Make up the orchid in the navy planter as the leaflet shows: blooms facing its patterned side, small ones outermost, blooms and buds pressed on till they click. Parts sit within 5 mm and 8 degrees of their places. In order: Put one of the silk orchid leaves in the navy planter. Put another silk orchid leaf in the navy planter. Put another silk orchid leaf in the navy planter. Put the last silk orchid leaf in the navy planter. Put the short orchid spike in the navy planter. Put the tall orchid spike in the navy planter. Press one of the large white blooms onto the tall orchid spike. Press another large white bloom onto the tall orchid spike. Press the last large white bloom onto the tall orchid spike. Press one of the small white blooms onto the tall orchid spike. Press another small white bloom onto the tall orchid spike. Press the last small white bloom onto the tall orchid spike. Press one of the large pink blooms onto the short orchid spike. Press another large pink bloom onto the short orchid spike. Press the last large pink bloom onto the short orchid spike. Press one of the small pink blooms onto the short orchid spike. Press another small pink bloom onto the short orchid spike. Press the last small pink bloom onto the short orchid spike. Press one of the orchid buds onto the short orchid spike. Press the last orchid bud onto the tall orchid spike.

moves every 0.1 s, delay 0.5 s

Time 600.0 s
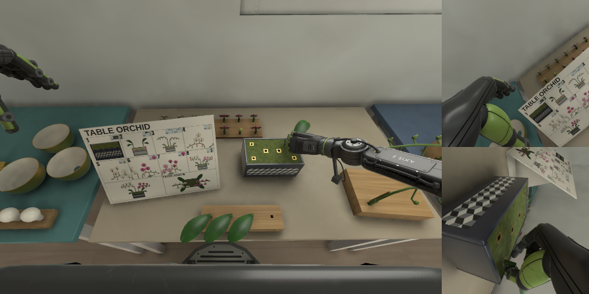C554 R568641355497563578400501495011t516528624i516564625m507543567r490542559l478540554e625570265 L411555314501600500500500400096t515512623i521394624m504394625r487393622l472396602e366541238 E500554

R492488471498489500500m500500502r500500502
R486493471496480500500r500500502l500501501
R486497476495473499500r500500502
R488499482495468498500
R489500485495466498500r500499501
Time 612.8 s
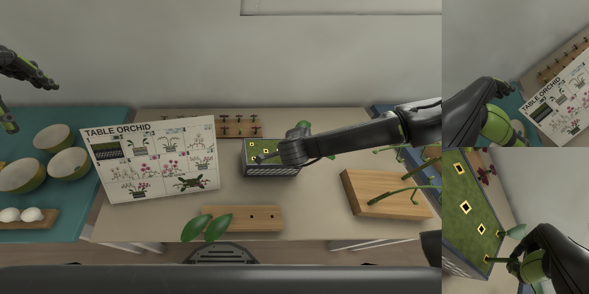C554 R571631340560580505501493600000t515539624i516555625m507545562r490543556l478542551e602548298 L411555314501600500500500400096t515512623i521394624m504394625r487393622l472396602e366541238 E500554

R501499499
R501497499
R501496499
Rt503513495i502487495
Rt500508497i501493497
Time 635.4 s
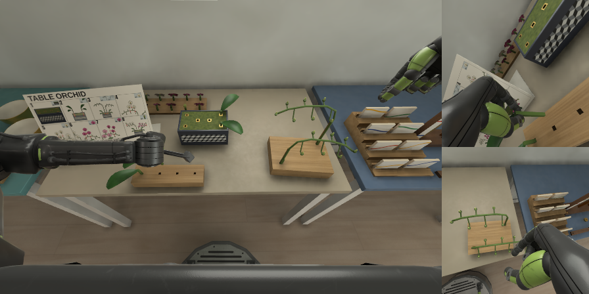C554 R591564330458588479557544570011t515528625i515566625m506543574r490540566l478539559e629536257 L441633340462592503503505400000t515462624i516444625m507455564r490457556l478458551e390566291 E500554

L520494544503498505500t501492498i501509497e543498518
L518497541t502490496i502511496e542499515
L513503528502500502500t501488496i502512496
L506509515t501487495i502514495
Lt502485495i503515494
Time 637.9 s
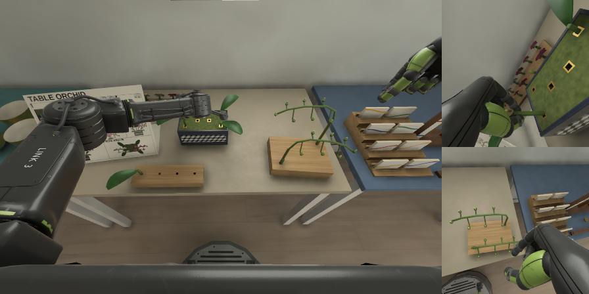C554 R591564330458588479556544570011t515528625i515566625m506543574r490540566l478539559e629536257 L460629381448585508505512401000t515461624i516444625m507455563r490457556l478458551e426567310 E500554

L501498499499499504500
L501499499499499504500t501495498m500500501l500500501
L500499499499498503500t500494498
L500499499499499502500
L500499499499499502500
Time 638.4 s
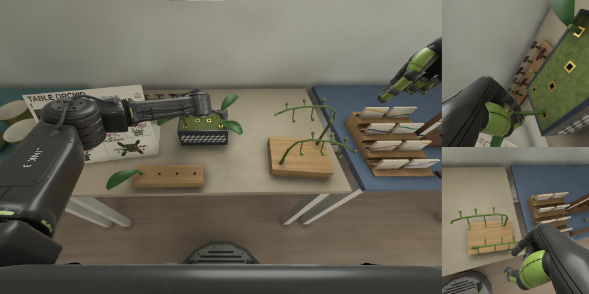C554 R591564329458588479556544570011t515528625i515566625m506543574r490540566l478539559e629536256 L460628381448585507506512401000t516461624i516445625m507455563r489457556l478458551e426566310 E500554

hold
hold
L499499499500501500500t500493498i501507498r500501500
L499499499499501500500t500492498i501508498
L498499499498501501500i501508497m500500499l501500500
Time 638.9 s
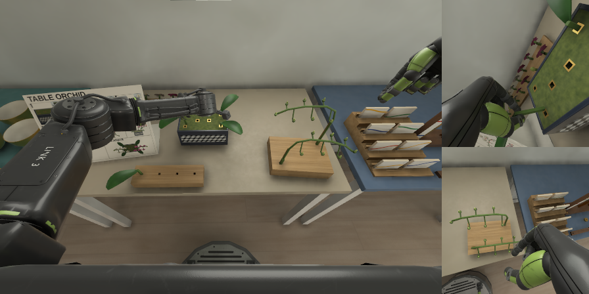C554 R591564329458588479556544570011t515528625i515566625m506543574r490540566l478539559e629536256 L461628381443582504507510401000t516462624i516444625m507455564r490457556l478458551e430566311 E500554

L499499499498502502500t500491497r500499499
L499499499497503502500i501509497
L499498499496503503500
L499498499496503503500
L500499499496503503500
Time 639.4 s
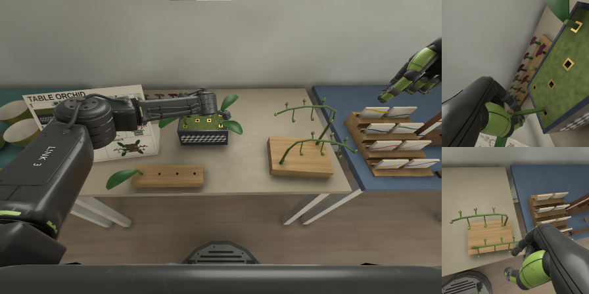C554 R591564329458588479556544570011t515528625i515566625m506543574r490540566l478539559e629536256 L461628381441581503507509401000t516462624i516444625m507455564r490457556l478458551e431566311 E500554

L499499499497502502500
L499499499497502502500
hold
L499499499499501501500
hold
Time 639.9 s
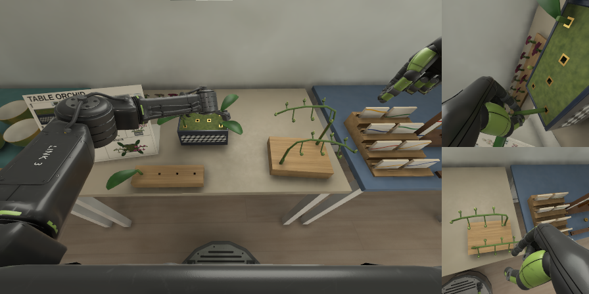C554 R591564329458588479556544570011t515528625i515566625m506543574r490540566l478539559e629536256 L461628381438578501502503400000t516461624i516444625m507455563r490457556l478458551e432566311 E500554

hold
L501499500
L502499501
L501500501
L499501500
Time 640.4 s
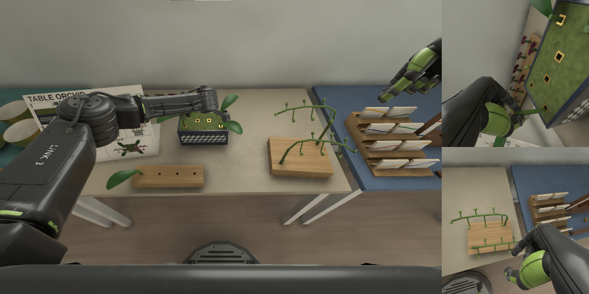C554 R591564329458588479556544570011t515528625i515566625m506543574r490540566l478539559e629536256 L461628381435576499499498400000t516461624i516444625m507455563r490457556l478458551e433565311 E500554

L498501499
L498501499
L498502499
L499502499
L499501499
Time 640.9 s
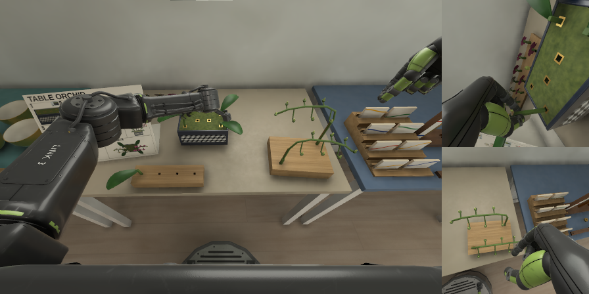C554 R591564329458588479556544570011t515528625i515566625m506543574r490540566l478539559e629536256 L461628381435576499499498400000t516461624i516444625m507455563r490457556l478458551e434566312 E500554

hold
hold
hold
L499502497501501499500
L499506496503502499500e496501499
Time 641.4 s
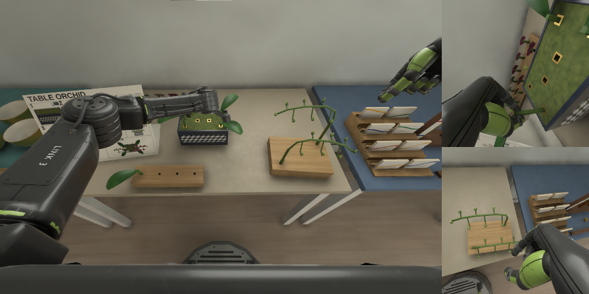C554 R591564329458588479556544570011t515528625i515566625m506543574r490540566l478539559e629536256 L461630381435576499499498400000t516461624i516444625m507455563r490457556l478458551e434566311 E500554

L498511497e501503500
L499514499501501500500
L499516499
L500515498
L499511499
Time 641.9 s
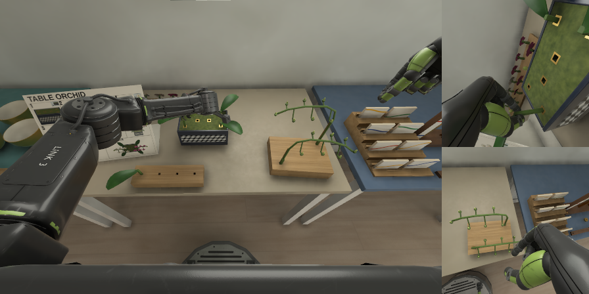C554 R591564329458588479556544570011t515528625i515566625m506543574r490540566l478539559e629536256 L461631381436576501498499400000t516461624i516444625m507455563r490457556l478458551e434567311 E500554

L499507499t500494498i501507497
L499503499t500498499i500502499
Lt500501500i500499500
Lt500503500i499496500
Lt500505500i499495500
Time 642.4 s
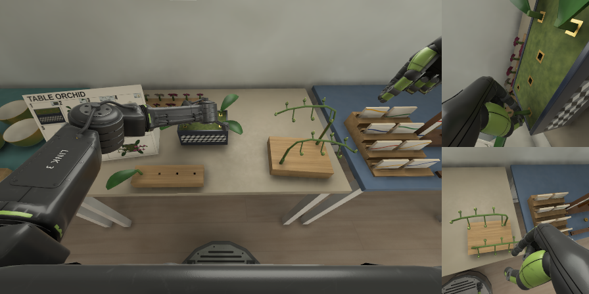C554 R591564329458588479556544570011t515528625i515566625m506543574r490540566l478539559e629536256 L461638381435576503497501400000t516461624i516444625m507455563r490457556l478458551e435570311 E500554

Lt500509500i499491500m500501505r500502503l500501502
Lt499507500i499494500m500501504r500501503l501502505
Lm500501508r500502506l500501504
L499498499t500501500m499500504r500501503l500501502
L503493499m499499504r500500502l500500502
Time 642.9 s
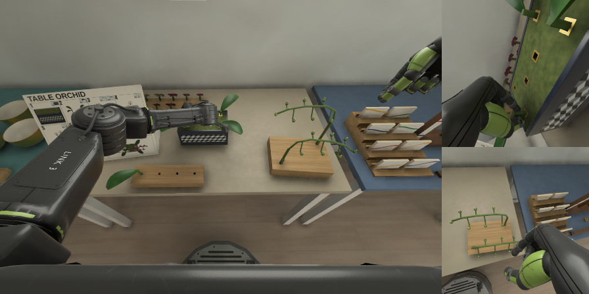C554 R591564329458588479556544570011t515528625i515566625m506543574r490540566l478539559e629536256 L461640381435576503496501400001t516464624i516442625m507455563r490457556l478458551e435571310 E500554

L508488498m500500502r500500502
L514483497m500500502l500500503
L516481492m500500502r500500502
L516486477500500498500m500500502r500500502
L512492461500500497500m500500502r500500502l501500501e487495500
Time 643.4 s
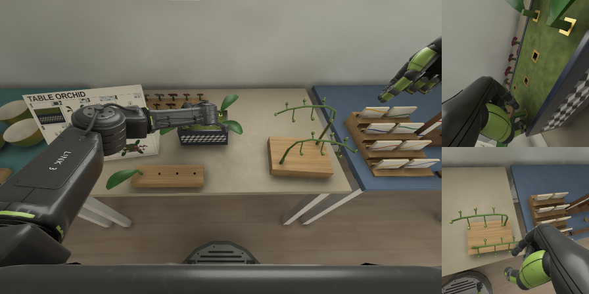C554 R591564329458588479556544570011t515528625i515566625m506543574r490540566l478539559e629536256 L461640381435576503497501400011t515472624i515435625m506456570r490459561l478460555e435571310 E500554

L503497451500499495500e477499497
L494501448500499494500r500501501e470502494
L485504448500498493500r500501501l500501501e466504491
L479504450500498492500e462504488
L473504454500499492500e459502485
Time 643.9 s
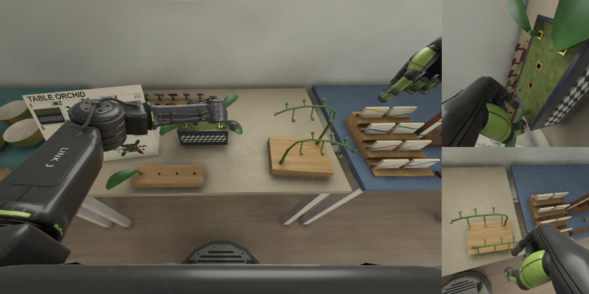C554 R591564329458588479556544570011t515528625i515566625m506543574r490540566l478539559e628536256 L469633374437578503496501400011t515471624i515435625m506456573r490459564l478460559e436568311 E500554

L467505457500499493500
L461504462500498493500
L457503467500498493500
L453503473500499493500
L451504479500499493500e451489460
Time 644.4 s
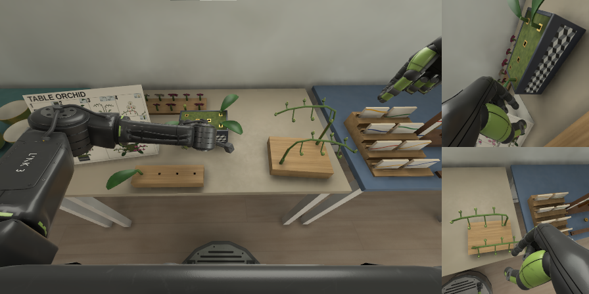C554 R591564329458588479556544570011t515528625i515566625m506543574r490540566l478539559e629536257 L464634348447585503498503400011t515471624i515435625m506456574r490460566l478461560e419569308 E500554

L450505487500499494500e456486458
L453506494500499496500e464488460
L464509498500500498500e478492472
L478509501e489497485
L491505502
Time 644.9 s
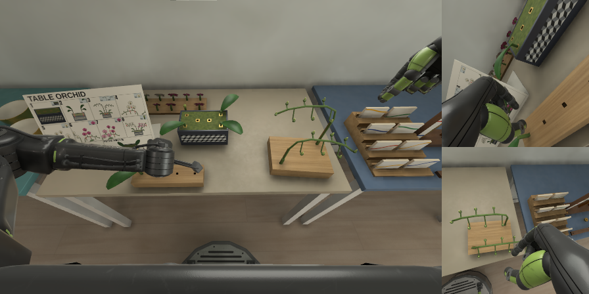C554 R591564330458588479556544570011t515528625i515566625m506543574r490540566l478539559e629536257 L443636331458591503500504400011t515471624i515435625m506456574r490460566l478461560e394568293 E500554

hold
L500499499
hold
L499500499
L496506500500499500500
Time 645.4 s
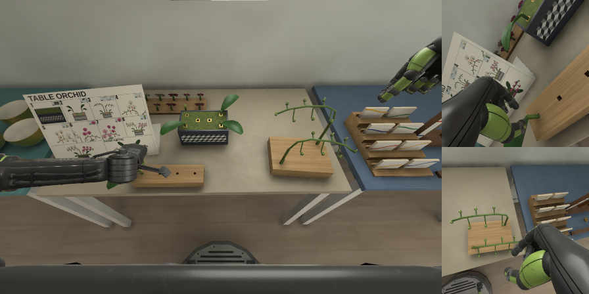C554 R591564330458588479557544570011t515528625i515566625m506543574r490540566l478539559e629536257 L425641330463593503501504400011t515471624i515435625m506456574r490460566l478461560e378563276 E500554

L494513502
L493516502
L493517501
L493515500
L494512499
L496507499
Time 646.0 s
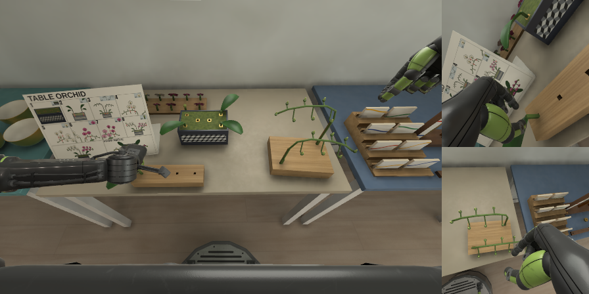C554 R591564330458588479556544570011t515528625i515566625m506543574r490540566l478539559e629536257 L424642330463593503501504400011t515471624i515435625m506456574r490460566l478461560e378564276 E500554

hold
hold
Lt499496500i500504500
hold
Lt500496500
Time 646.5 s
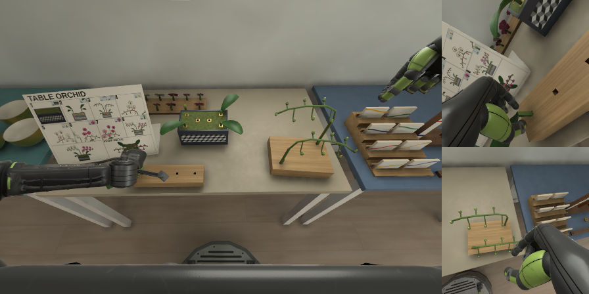C554 R591564330458588479556544570011t515528625i515566625m506543574r490540566l478539559e629536257 L420650331463593503502504400011t516471624i515435625m506456574r490460566l478461560e378567275 E500554

Lt500496500i500504500
hold
Lt500497500i500504500
Li500499500
Lt500495498i501506498r500500499l501500499
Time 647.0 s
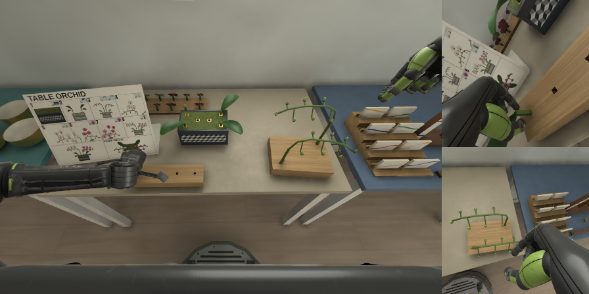C554 R591564330458588479556544570011t515528625i515566625m506543574r490540566l478539559e629536257 L420651331463593503502504400006t515468624i515438625m506456574r490460566l478461560e378567275 E500554

Lt501491497i502510497m500500497r500500497l501500497
hold
Lm500500497r500500497
Lt499493498i501509497m500500497r500500497l501499497
L500498499m500500497
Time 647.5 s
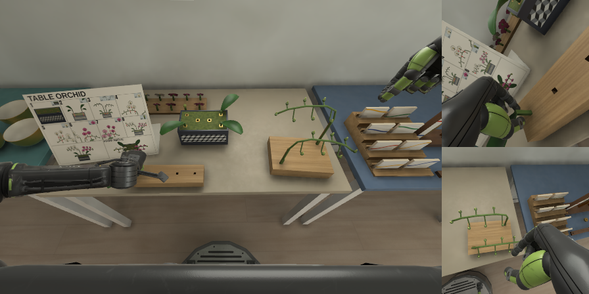C554 R591564330458588479556544570011t515528625i515566625m506543574r490540566l478539559e629536257 L420651331463593503502504400002t515465624i516440625m506456574r490460566l478461560e378567275 E500554

L500494499i501510497m500500497r500500497
L499488499t500493498m500500497r500500497l500500498
L499481498m500500497l500500498
L498477498m500500497r500499497l500500498
L499479498e496488497
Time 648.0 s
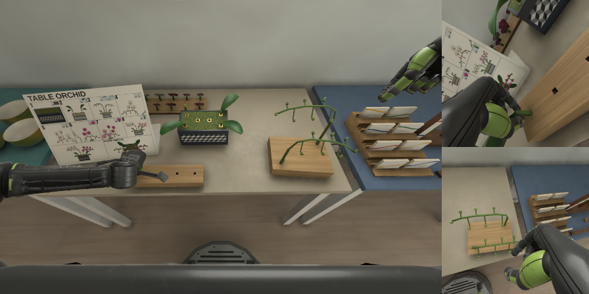C554 R591564330458588479556544570011t515528625i515566625m506543574r490540566l478539559e629536257 L420651331463593503502504400000t516462623i516443625m507456570r490460562l479461556e378567275 E500554

L499484498m500500497l500499499
L499491499
Lt500492498m500499498r499499499l500499499
hold
L500499499500499500500
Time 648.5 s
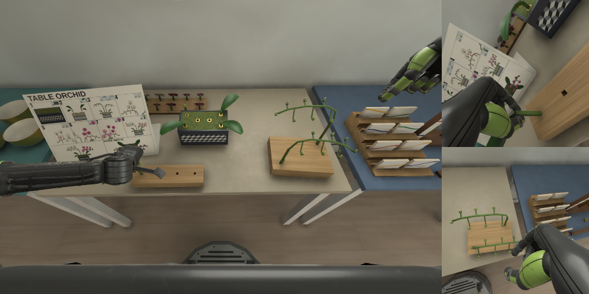C554 R591564330458588479556544570011t515528625i515566625m506543574r490540566l478539559e629536257 L420643330463593503502504400000t516462623i516444625m507456565r490460558l479460553e376564273 E500554

Lr500498499l500499499
hold
hold
hold
L507496500
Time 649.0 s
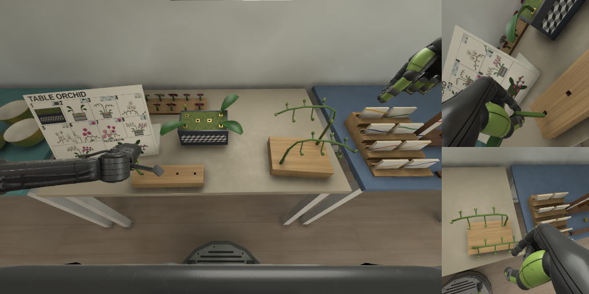C554 R591565330458588479556544570011t515528625i515566625m506543574r490540566l478539559e629537257 L420641330463593503502504400000t515462624i516444625m507455563r490458556l478459551e376562272 E500554

L516492502500501500500
L528486506500507500500
L537482510501514501500
L541480515502521502500e513493521
L541480520502526502500
L538481525502529501500
